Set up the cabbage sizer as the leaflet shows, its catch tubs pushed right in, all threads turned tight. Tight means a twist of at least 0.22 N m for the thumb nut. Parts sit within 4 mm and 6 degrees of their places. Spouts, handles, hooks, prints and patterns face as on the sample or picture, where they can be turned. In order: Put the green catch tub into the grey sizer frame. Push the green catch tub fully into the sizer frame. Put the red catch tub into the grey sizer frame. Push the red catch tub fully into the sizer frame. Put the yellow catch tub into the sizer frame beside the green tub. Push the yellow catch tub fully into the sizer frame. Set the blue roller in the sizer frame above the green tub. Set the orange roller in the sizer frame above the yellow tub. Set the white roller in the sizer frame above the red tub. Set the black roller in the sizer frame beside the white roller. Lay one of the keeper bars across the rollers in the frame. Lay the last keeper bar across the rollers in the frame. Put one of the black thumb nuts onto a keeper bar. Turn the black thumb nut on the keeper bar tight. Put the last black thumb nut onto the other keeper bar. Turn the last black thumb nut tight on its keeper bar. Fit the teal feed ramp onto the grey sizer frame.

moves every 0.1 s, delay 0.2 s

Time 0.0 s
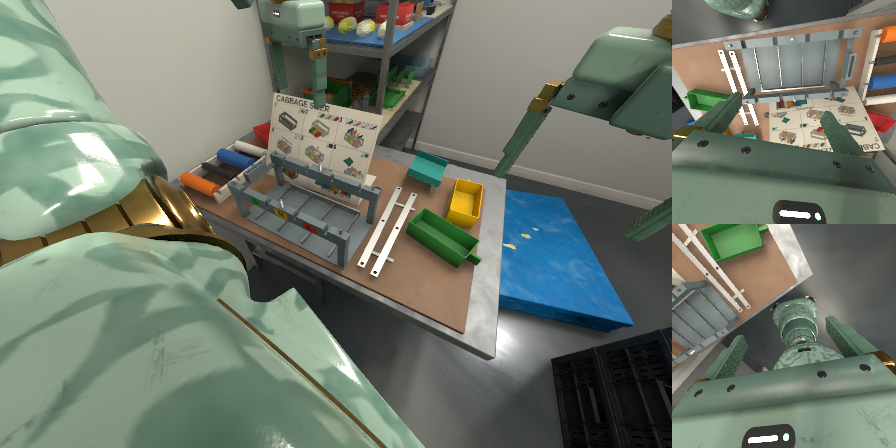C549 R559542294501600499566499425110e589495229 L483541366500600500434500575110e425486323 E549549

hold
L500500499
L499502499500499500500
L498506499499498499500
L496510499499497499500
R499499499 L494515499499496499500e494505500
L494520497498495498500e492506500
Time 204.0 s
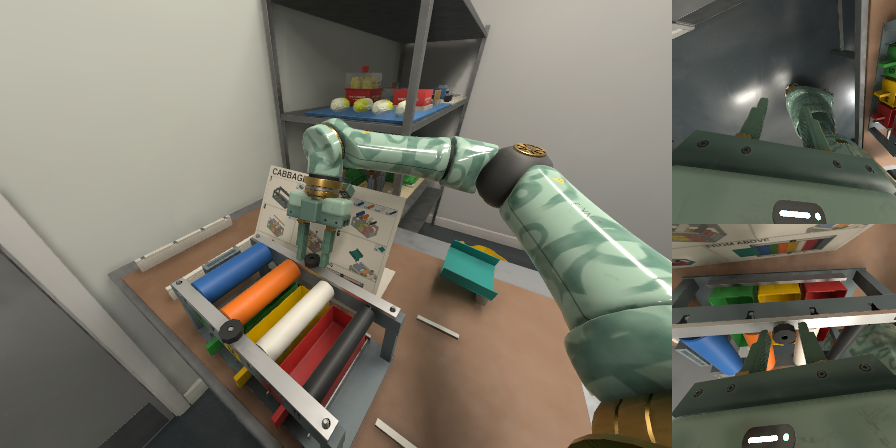C533 R489576332486593465592499460039e566530330 L392554259500600501590500543044e373524193 E472533

R501500500517481495500
R501499500517480496500
R500499500517481497500
R500499500516480499500
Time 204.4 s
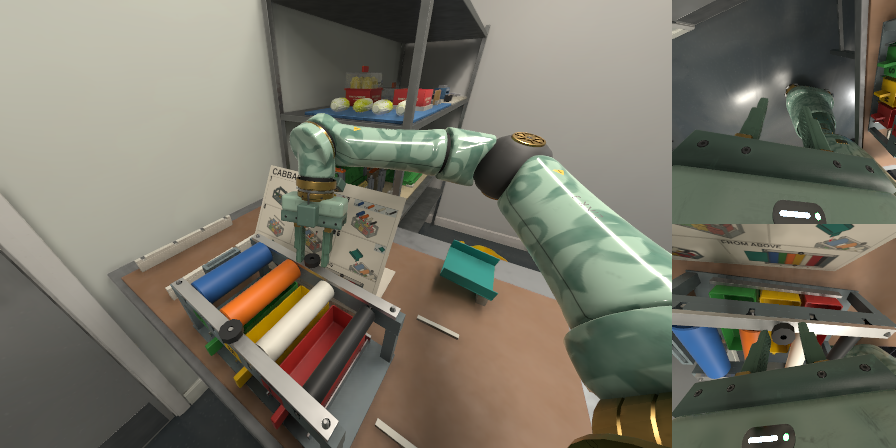C533 R489576332497598482598500482039e562524329 L392554259500600501590500543044e373524193 E472533

R500499500510476500500
R500499500504471500500
R500499500500469500500
R500500500500470500500
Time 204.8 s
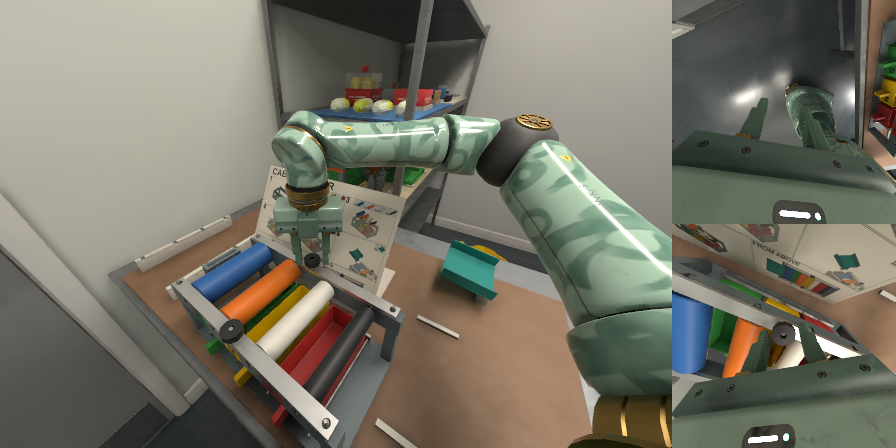C533 R489576332501600500599499516039e561520328 L392554259500600501590500543044e373524193 E472533

R500500500500481500500
hold
hold
hold
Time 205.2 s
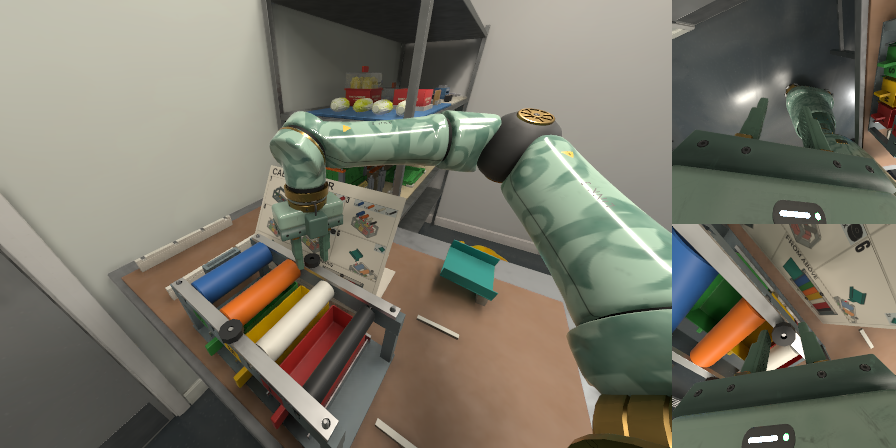C533 R489576332501600500587499549039e561519328 L392554259500600501590500543044e373524193 E472533

R500499499500522500488
R500499499500544500500
R501500499500553500500
R500500499500553500500
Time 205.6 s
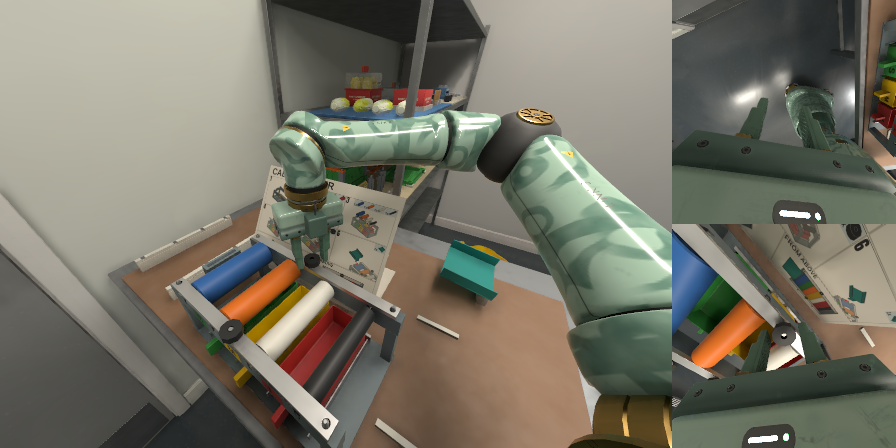C533 R489576332501600500596499528029e561520328 L392554259500600501590500543044e373524193 E472533

R500500499500552500500
R500500499500553500500
R500500499500553499500
R500500499500553499500
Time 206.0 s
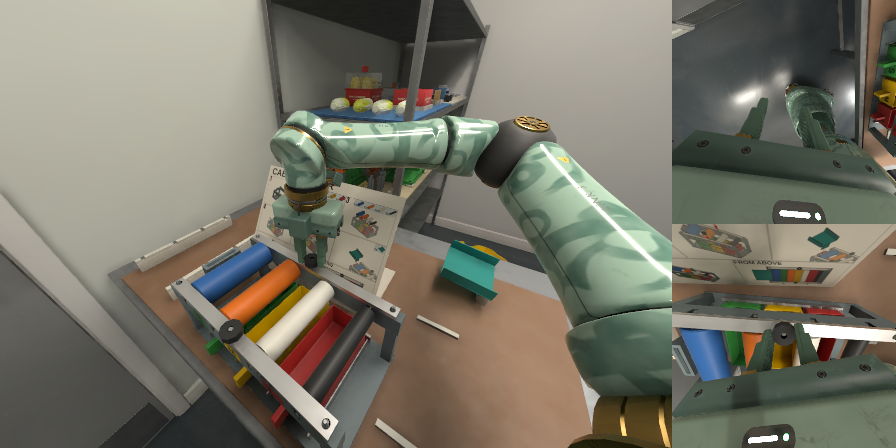C533 R489576332501600500588499452029e561523329 L392554259500600501590500543044e373524192 E472533

R500500499500552500500
R500500499500553500500
R500500499500553500500
R500500499500553500500
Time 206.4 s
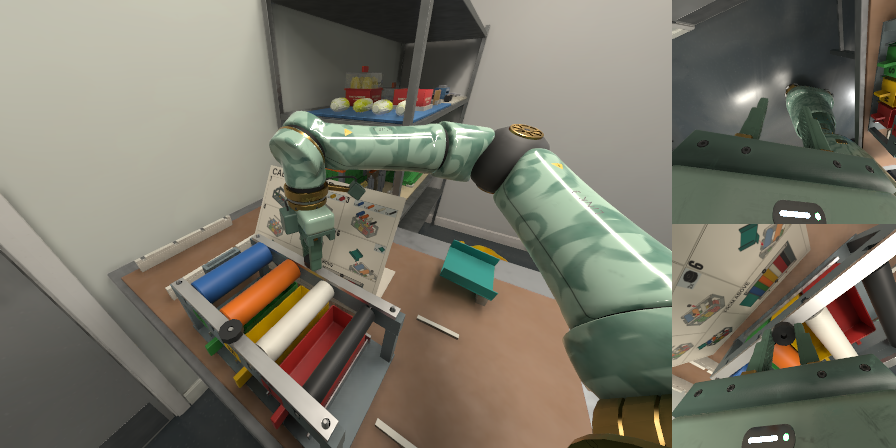C533 R489576332501600500528500404029e561525329 L392554259500600501590500543044e373524192 E472533

R500500499500553500500
R500500499500553500500
R500500499500553499500
R500500499500553499500
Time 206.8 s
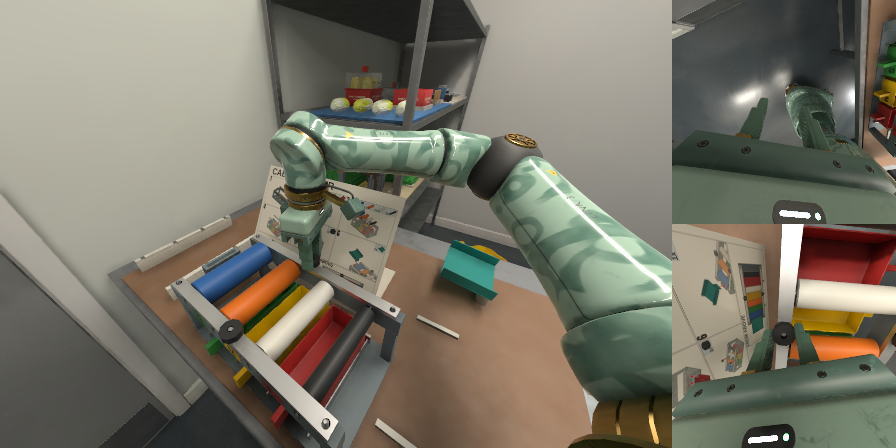C533 R489576332501600500451500413029e561528330 L392554259500600501590500543044e373524192 E472533

R500500499500553500500
R500500500500552500500
R500500500500552499500
R500500500500553499500
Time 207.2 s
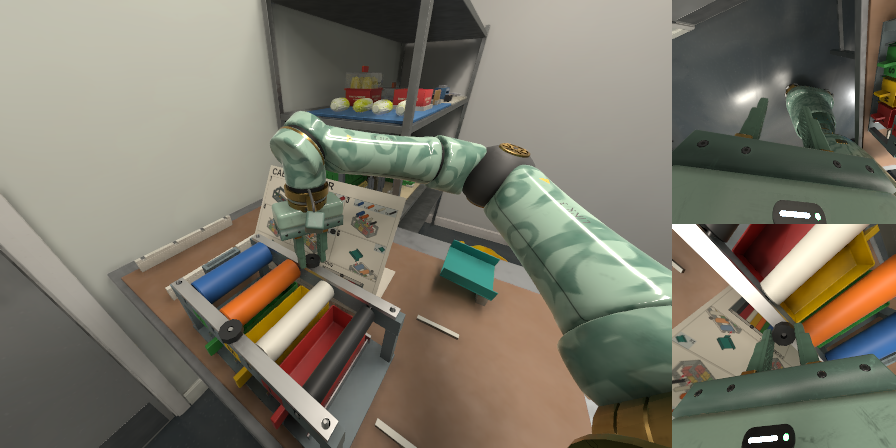C533 R489576332500600500404500473029e560532331 L392554259500600501590500543044e373524192 E472533

R500500500500553500500
R500500500500553500500
R500501500500553499500
R500501500500553499500
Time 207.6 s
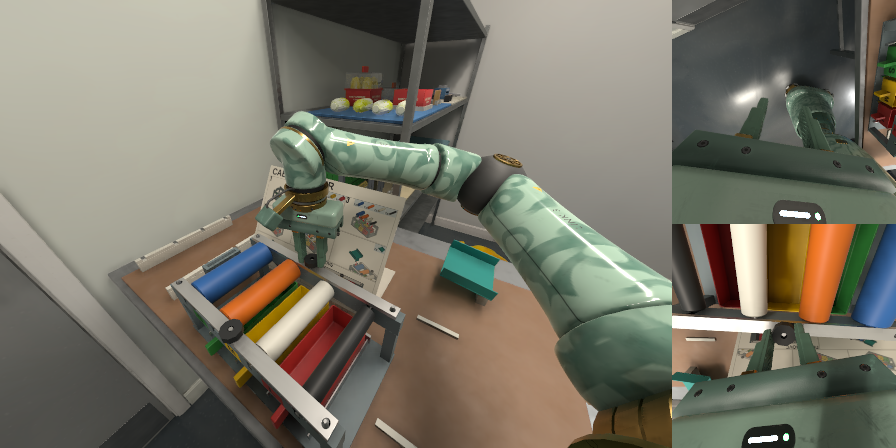C533 R489576332500600500413500549029e560536331 L392554259500600501590500543044e373524193 E472533

R500501500500553500500
R500501500500552500500
R500501500500553500500
R500501500500549500500e498507500
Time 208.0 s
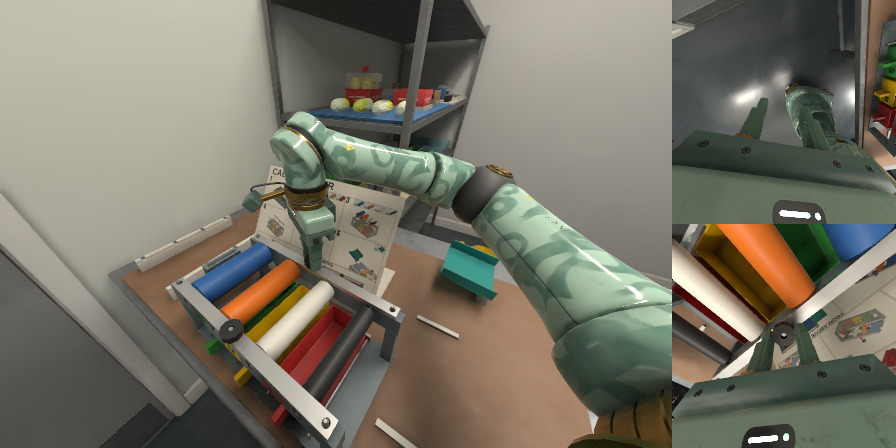C533 R488576332501600500474500597029e558540332 L392554259500600501590500543044e373524193 E472533

R500501500500531500500
hold
hold
hold
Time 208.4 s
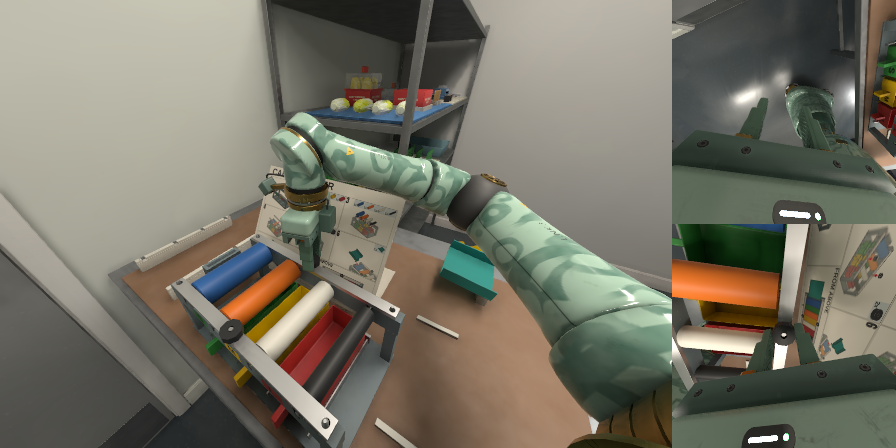C533 R488576332501600500530500595029e558543332 L392554259500600501590500543044e373524193 E472533

R500501500500478500510
R500501500500456500500
R500500500500447500500
R501499500500446500500
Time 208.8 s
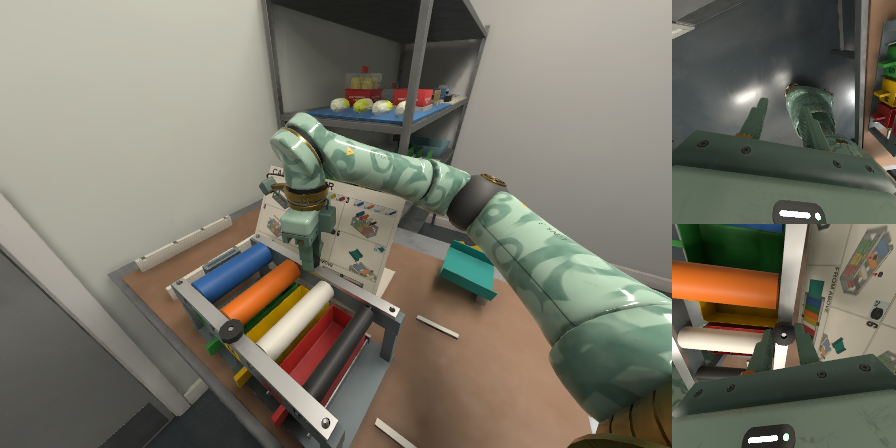C533 R488577332501600500500500600039e558541332 L392554259500600501590500543044e373524193 E472533

R501499499500447501500
R500499499499448501500
R500499499500448500500
R500499500500447500500
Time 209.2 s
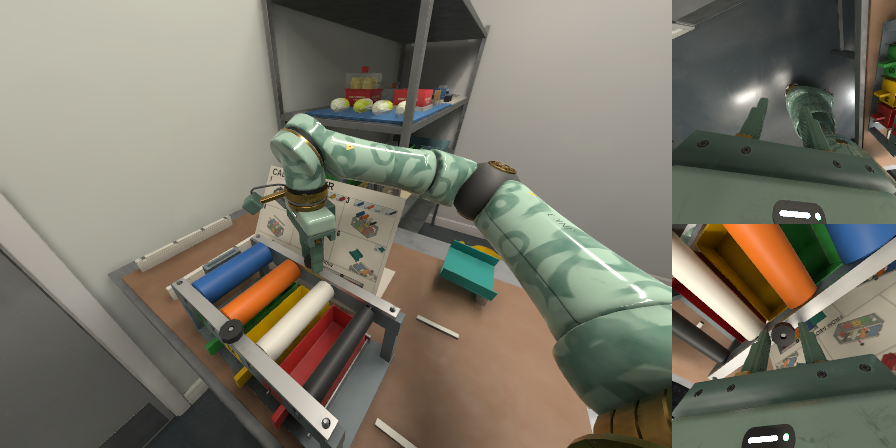C533 R488577332501600500436501577039e560536331 L392554259500600501590500543044e373524193 E472533

R500499499500447501500
R500499499500447501500
R500499499500447501500
R500499499500448500500
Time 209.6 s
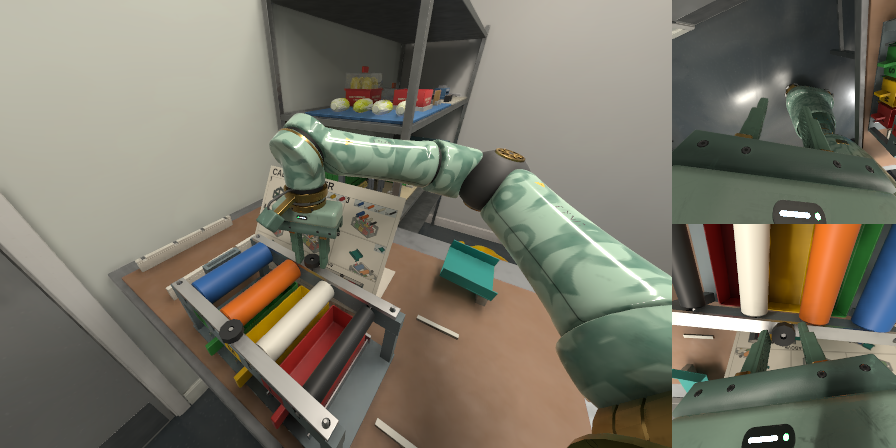C533 R488577332501600499400501508039e560531331 L392554259500600501590500543044e373524193 E472533

R501500500500448500500
R501500500500447501500
R501500499500447501500
R500499499500447501500
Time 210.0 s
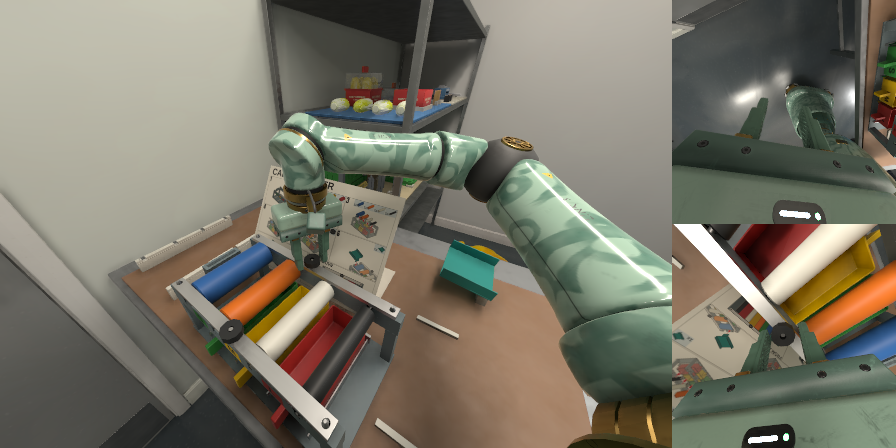C533 R489577332501600499430500428039e561527330 L392554259500600501590500543044e373524193 E472533

R500499500500448501500
R500499500500448500500
R501499500500447500500
R501499499500447501500
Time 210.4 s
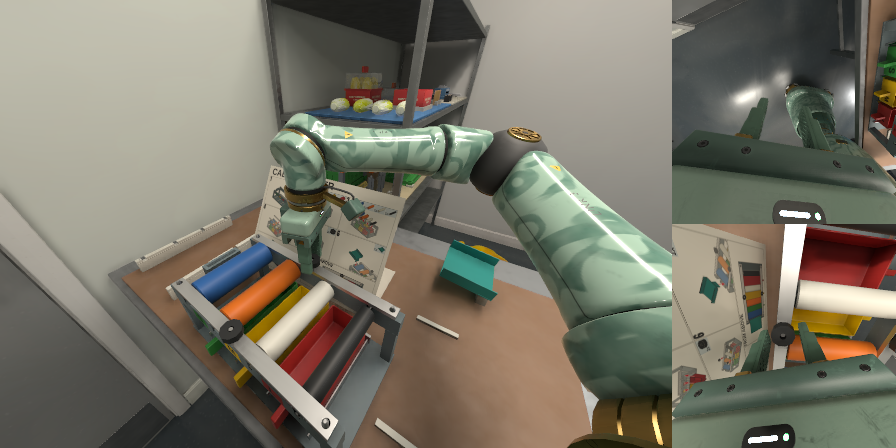C533 R488577332501600500491500400039e561524329 L392554259500600501590500543044e373524193 E472533

R500500499500448501500
R500499500500447500500
R500499500500447500500
R501500499500447500500
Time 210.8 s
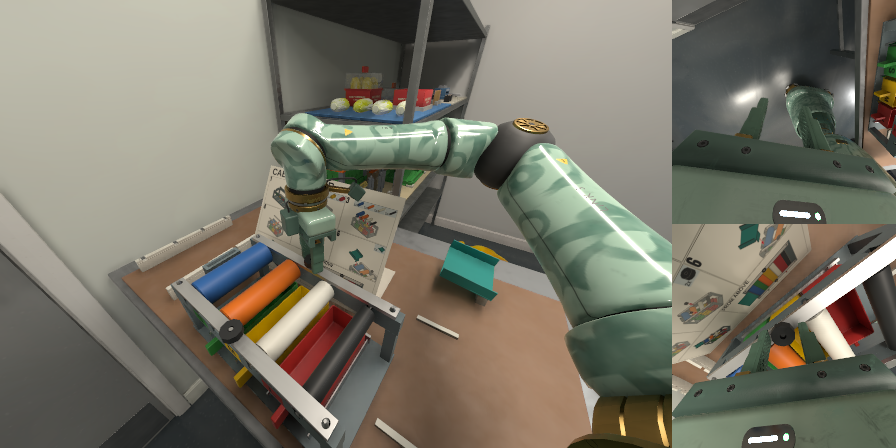C533 R488577332501600500565499424039e561521328 L392554259500600501590500543044e373524193 E472533

R501500499500447501500
R500499500500448501500
R500499500500448500500
R500499500500455500489
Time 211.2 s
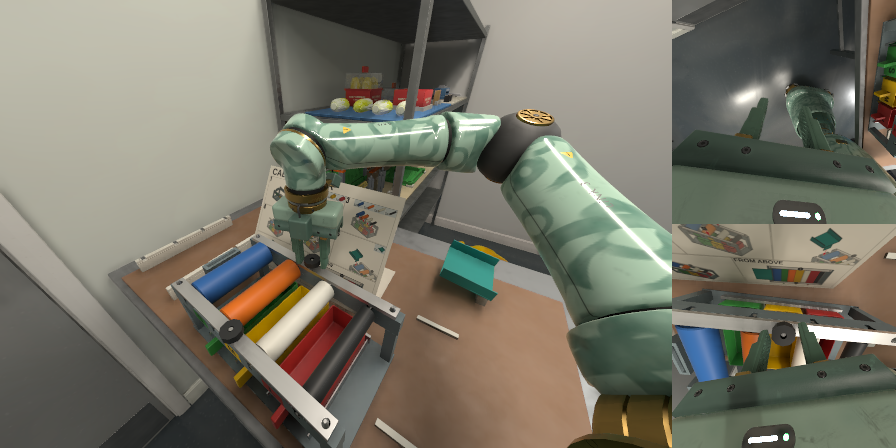C533 R489577332501600499600499492039e561519328 L392554259500600501590500543044e373524193 E472533

R500499500500492500500
R500500500500532500500
R500500499500551500496
R500500499500555500496
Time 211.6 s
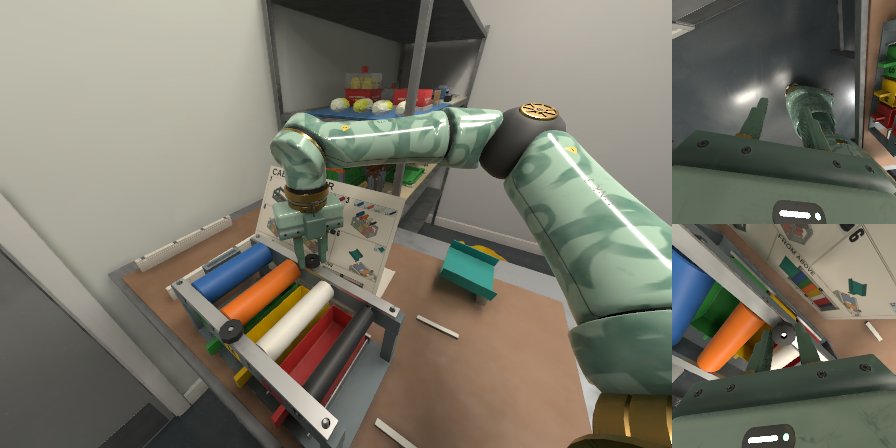C533 R489577332501600499597499526030e561518328 L392554259500600501590500543044e373524193 E472533

R500500499500555499500
R500500499500555499500
R500500499500555499500
R500500499500555499500
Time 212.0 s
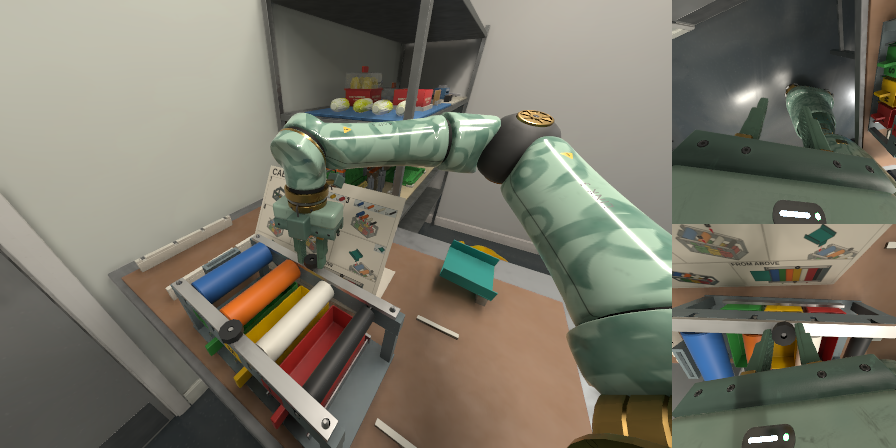C533 R488577332500600500585500447030e561521328 L392554259500600501590500543044e373524193 E472533

R500500499499555499500
R500500499499555499500
R500500499499555499500
R500500499499556500500e500512503
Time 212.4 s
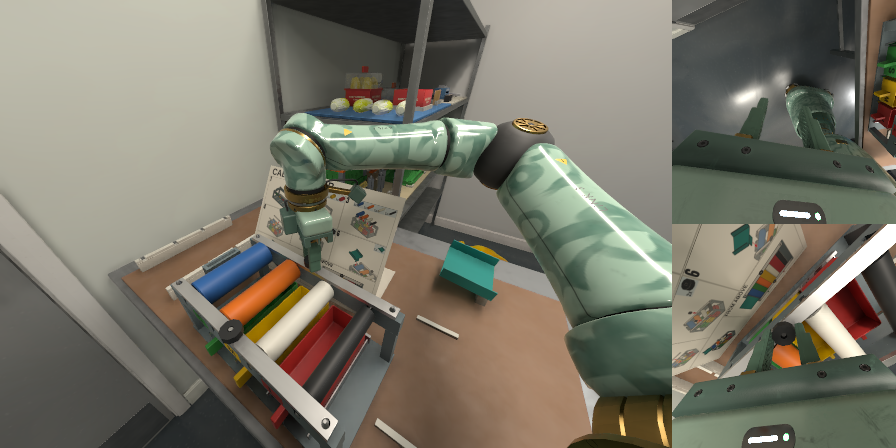C533 R488577332501600500509500400030e561523329 L392554259500600501590500543044e373524193 E472533

R500500499499555500500
R500500499499555500500
R500500499499555500500
R500500499499556500500
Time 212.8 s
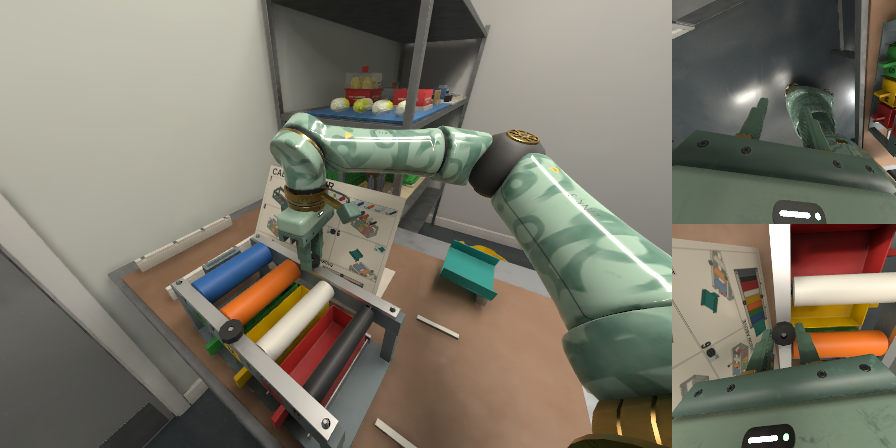C533 R488577332501600500441500419030e561527330 L392554259500600501590500543044e373524192 E472533

R500500499500555500500
R500500499500555500500
R500500499499555500500
R500500499499555500500
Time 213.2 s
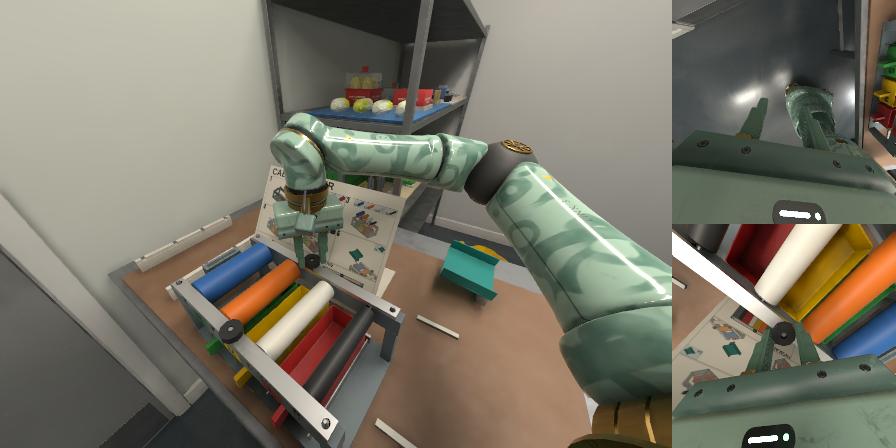C533 R488577332501600500401501488030e561531331 L392554259500600501590500543044e373524192 E472533

R500500499500555500500
R500500499500555499500
R500500499499555499500
R500500500499555500500
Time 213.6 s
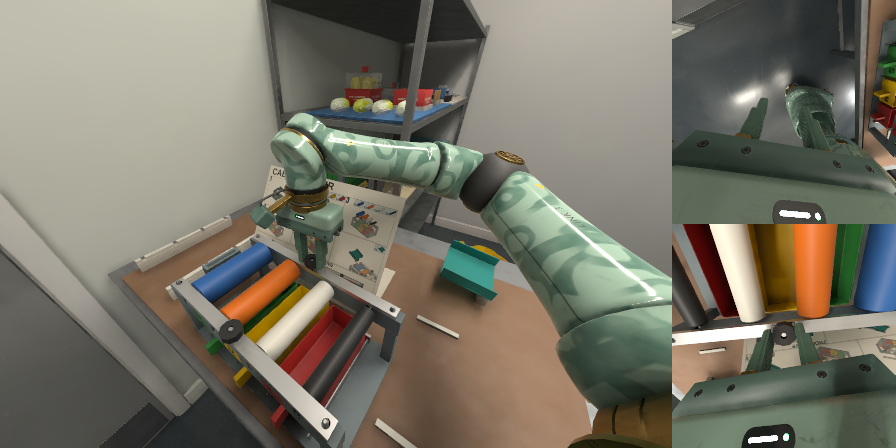C533 R489577332501600500424500565030e560535331 L392554259500600501590500543044e373524193 E472533

R500500500499555500500
R500500500499555500500
R500500500500555500500e495515501
R500501500500552500500
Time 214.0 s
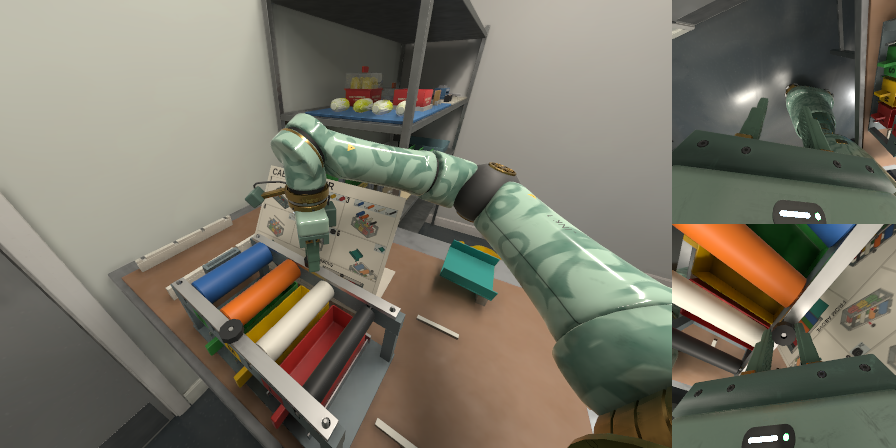C533 R489577332501600500496500600030e559540332 L392554259500600501590500543044e373524193 E472533

R500500500499532500500
R500500500499511500500
hold
hold
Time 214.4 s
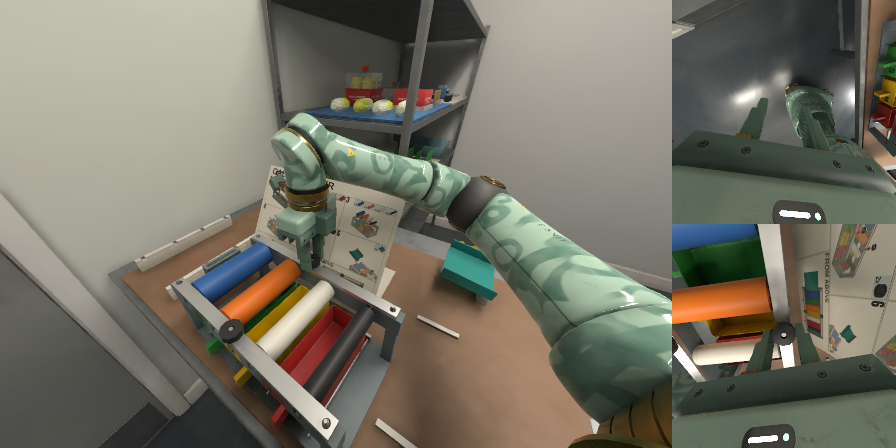C533 R489576332501600500552500585030e558543332 L392554259500600501590500543044e373524193 E472533

R500500500500477500510
R500500500500455500509
R500500500499446500500
R500499500499445501500
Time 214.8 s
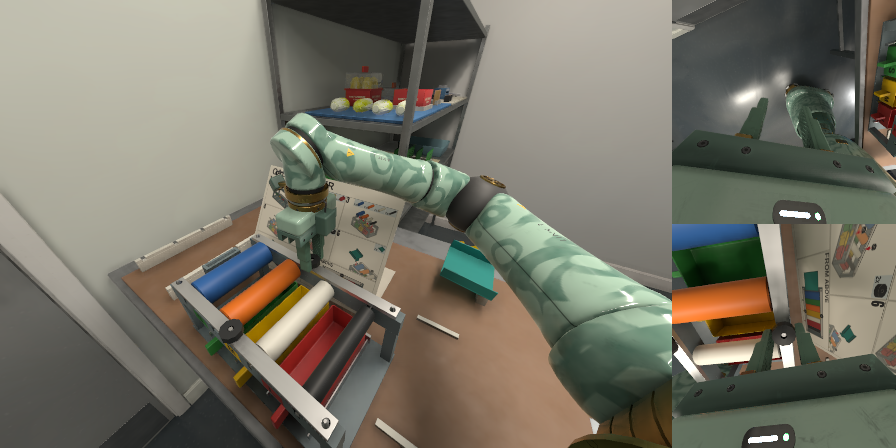C533 R488577332501600500532500595040e558541332 L392554259500600501590500543044e373524193 E472533

R500499500500445501500
R500500499500445501500
R500499499500445500500
R500499499500446500500
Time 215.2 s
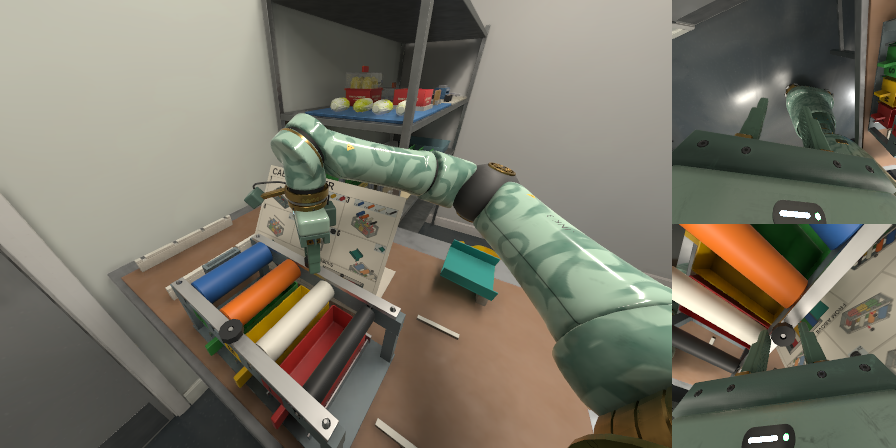C533 R488577332501600500453501588039e560536331 L392554259500600501590500543044e373524193 E472533

R500499499500445501500
R501500499500445501500
R501499499500446500500
R500499499500445500500
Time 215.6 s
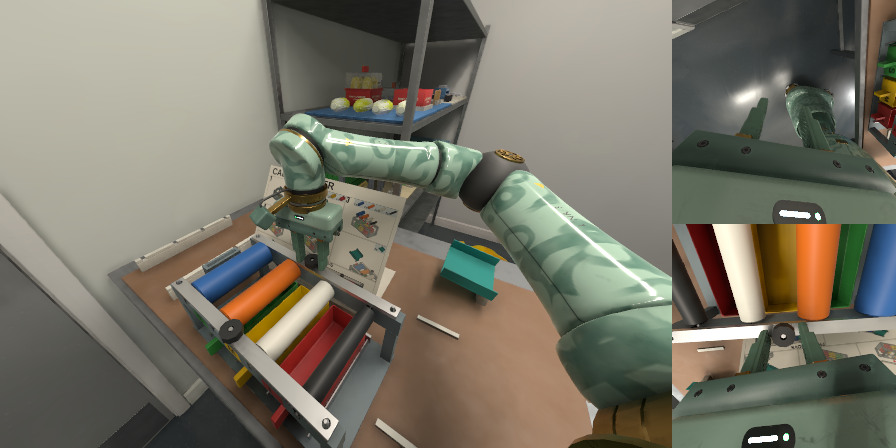C533 R488577332501600499403501525039e561531331 L392554259500600501590500543044e373524193 E472533

R500499500500445501500
R501499500500445501500
R501500499500445501500
R500499499500446501500
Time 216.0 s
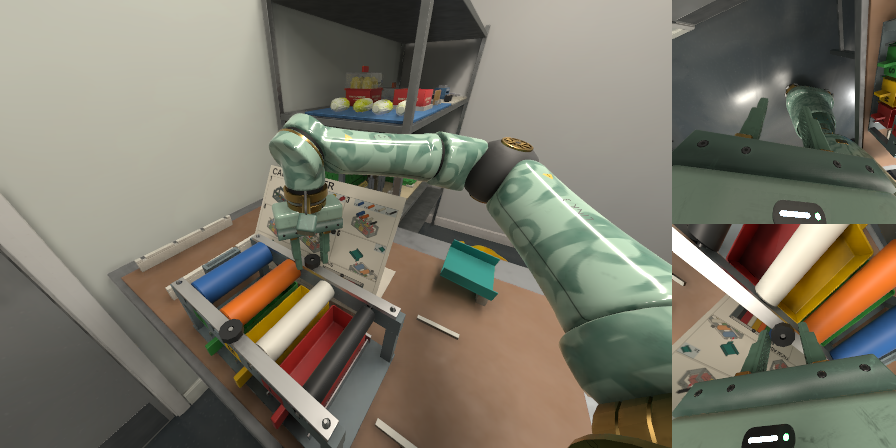C533 R489577332501600499421500438039e561527330 L392554259500600501590500543044e373524193 E472533

R500499500500446500500
R501499500500445500500
R501500499500445501500
R500499499500445501500
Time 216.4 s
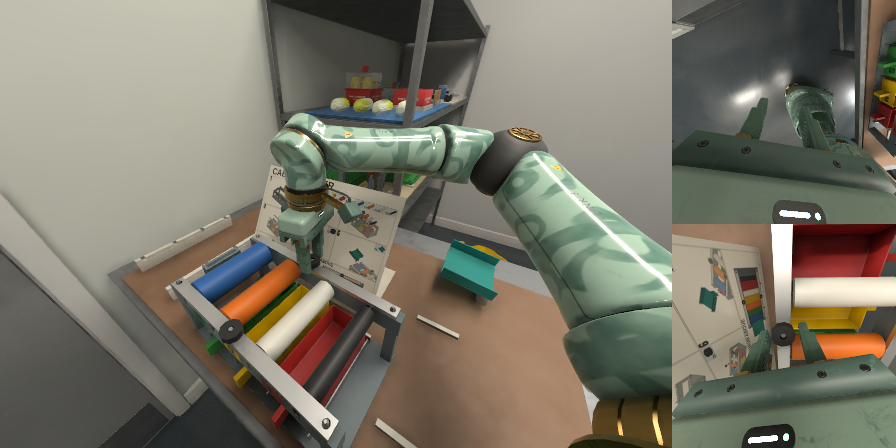C533 R489577332501600499481500402039e561524329 L392554259500600501590500543044e373524193 E472533

R500500500500445500500
R500499500500445500500
R501499499500445501500
R501499499500446501500
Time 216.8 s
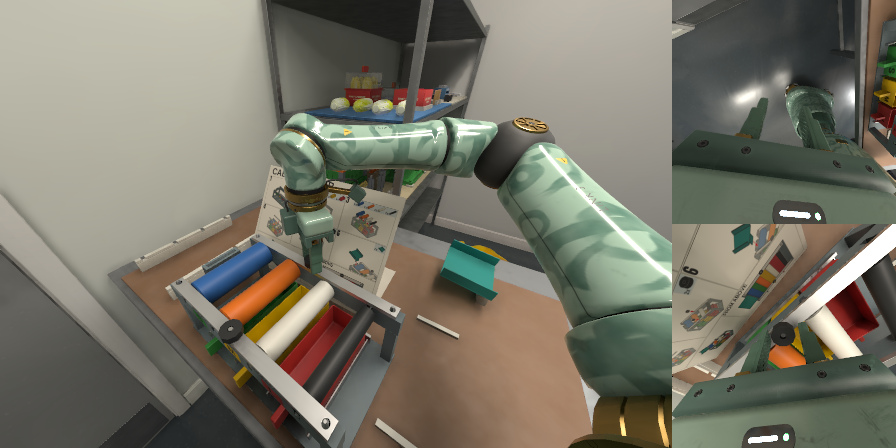C533 R489577332501600500559499419039e561521328 L392554259500600501590500543044e373524193 E472533

R500500500500446500500
R500500500500445500500
R500499500500445501500
R501499500500453501488
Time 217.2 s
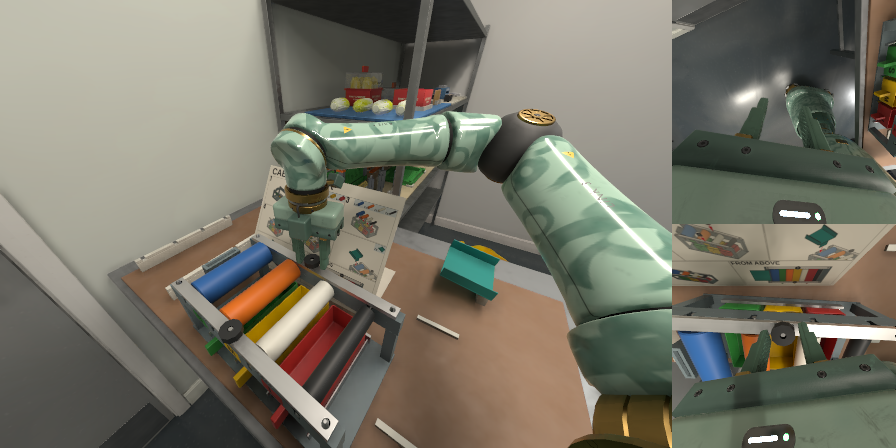C533 R489577332501600500599499488039e561519328 L392554259500600501590500543044e373524193 E472533

R501500500500491500500
R500500499500531499500
R500500499500551499500
R500500499500555499500
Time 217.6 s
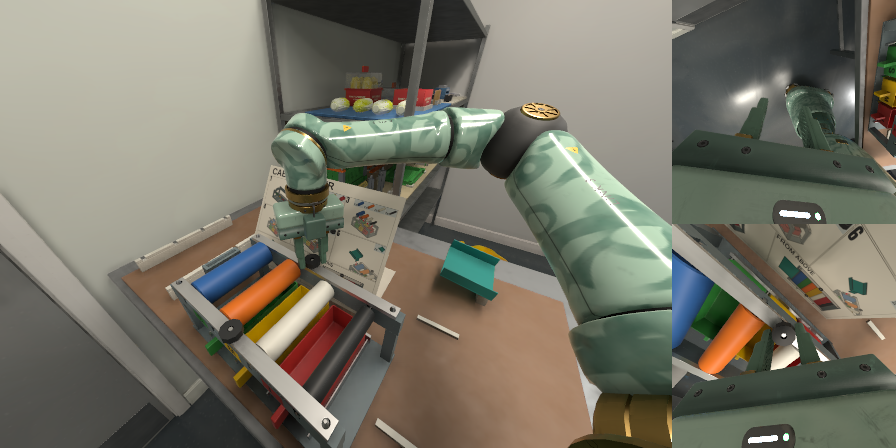C533 R489577332501600499597500524030e561518327 L392554259500600501590500543044e373524193 E472533

R500500499500556499496
R500500499500556499500
R500500499499555499500
R500500499499555499500
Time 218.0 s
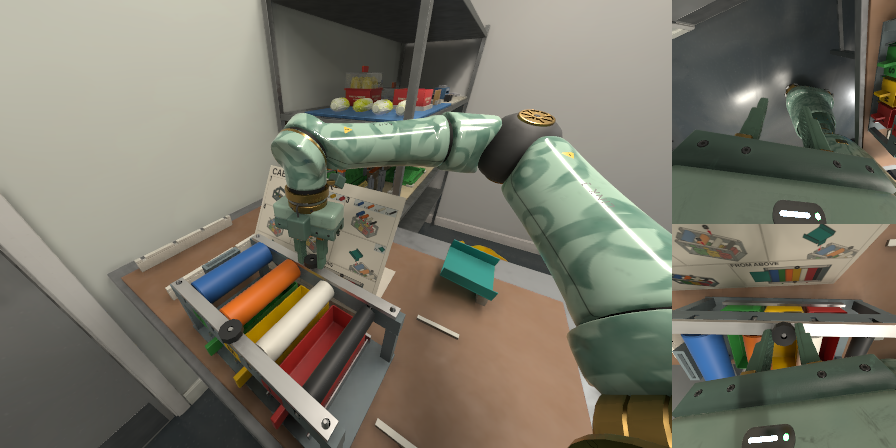C533 R489577332500600500584500445030e561521328 L392554259500600501590500543044e373524193 E472533

R500500499499555499500
R500500499499555499500
R500500499499555499500
R500500499499555500500
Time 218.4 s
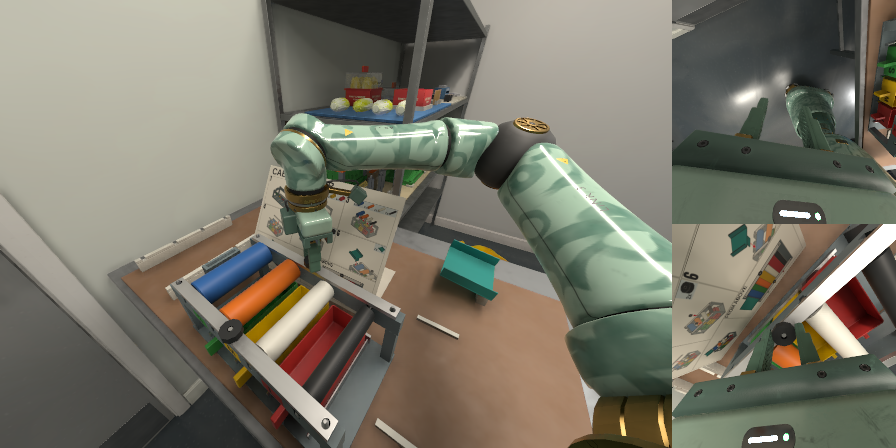C533 R489577332500600501517500402030e561523329 L392554259500600501590500543044e373524193 E472533

R500500499499555500500
R500500499499555500500
R500500499499555500500e499514503
R500500499499556500500
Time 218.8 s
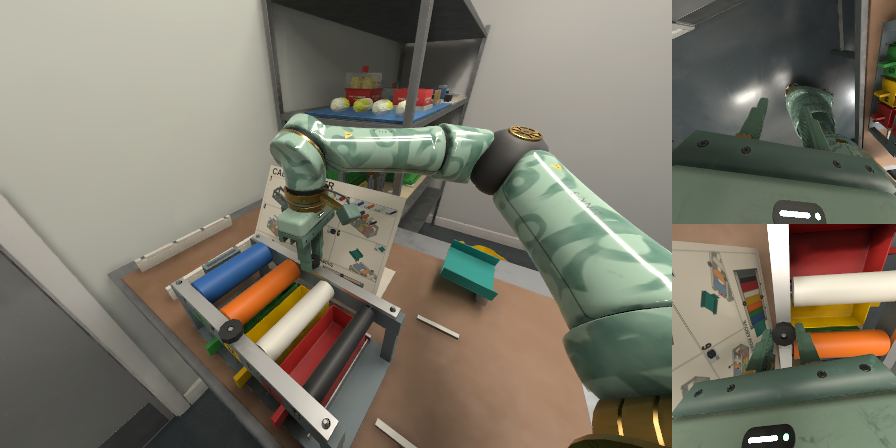C533 R489577332501600500440501420030e561526330 L392554259500600501590500543044e373524192 E472533

R500500499499555500500
R500500499499555500500
R500500499500555500500
R500500499500555500500
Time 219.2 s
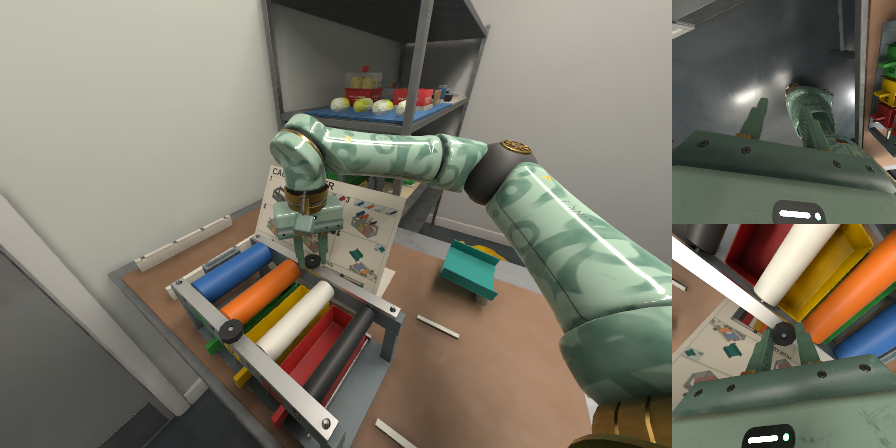C533 R489577332501600500400501490030e560531331 L392554259500600501590500543044e373524193 E472533

R500500499500555500500
R500500500500555500500
R500500500500555500500
R500500500500555500500
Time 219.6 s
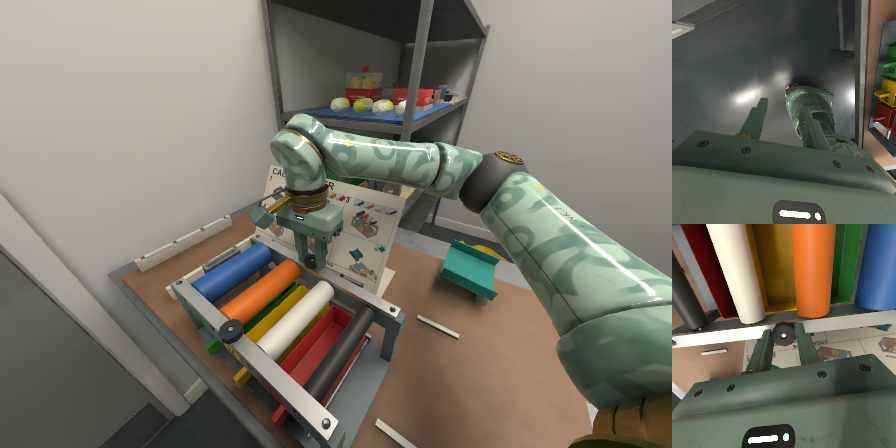C533 R489577332501600500425501566030e560535331 L392554259500600501590500543044e373524192 E472533

R500500500500555500500
R500500500500555500500
R500500500500555499500
R500501500500552499500
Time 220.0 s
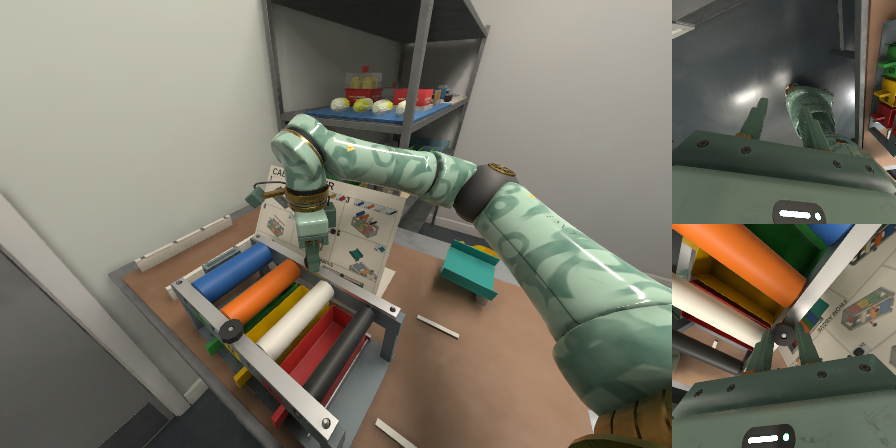C533 R489577332501600500508500600030e559540332 L392554259500600501590500543044e373524193 E472533

R500500500500532500500
R501500500500512500500
hold
hold
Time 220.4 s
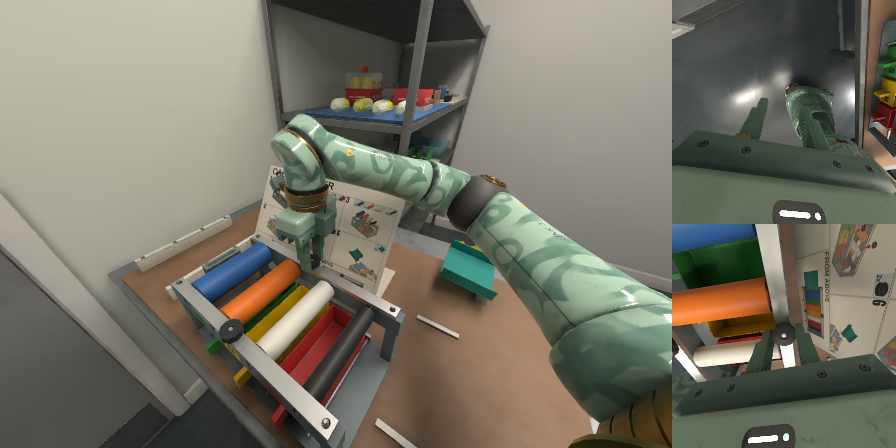C533 R488577332501600500554500584030e558543332 L392554259500600501590500543044e373524193 E472533

R500500500500477500510
R500500500500454500509
R500500500500445500500
R500500500500444501500
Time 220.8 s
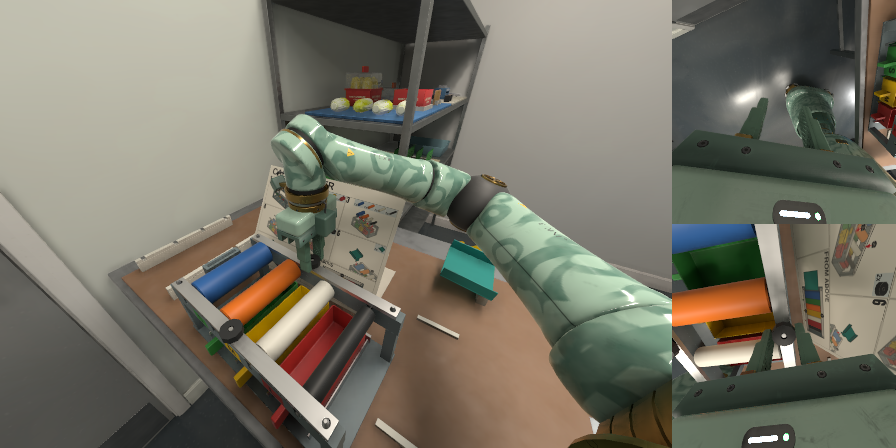C533 R488577332501600500534500594040e558541332 L392554259500600501590500543044e373524193 E472533

R500499499500445501500
R500499499500445500500
R500499499500445500500
R500499499500445501500
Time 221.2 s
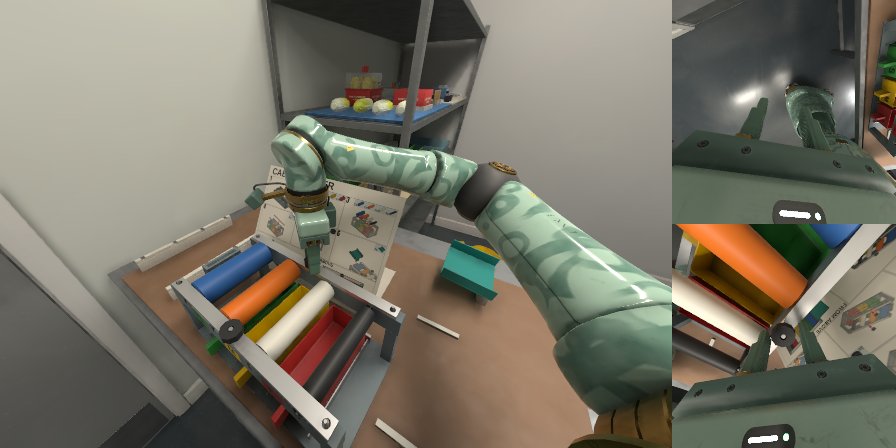C533 R488577332501600500454501589039e560535331 L392554259500600501590500543044e373524193 E472533

R501499499500445501500
R501499500500445500500
R500499500500445500500
R500499499500445501500
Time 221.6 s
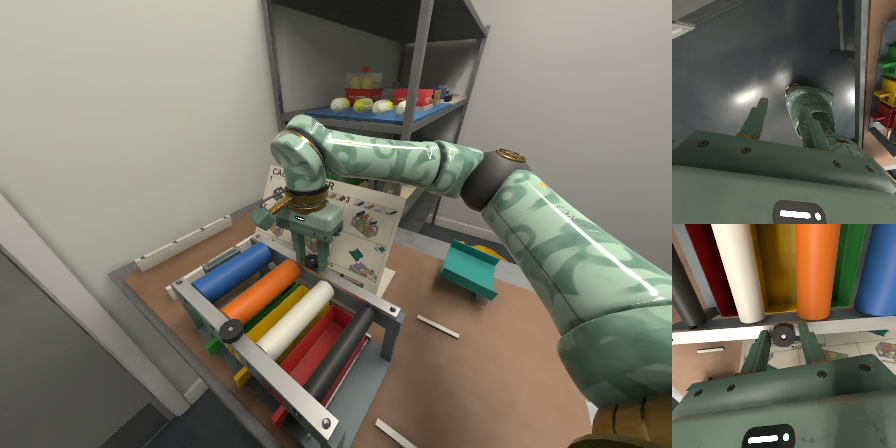C533 R488577332501600500404501526039e560531331 L392554259500600501590500543044e373524193 E472533

R501500499500445501500
R501500499500444501500
R500499499500444500500
R500499500500445500500
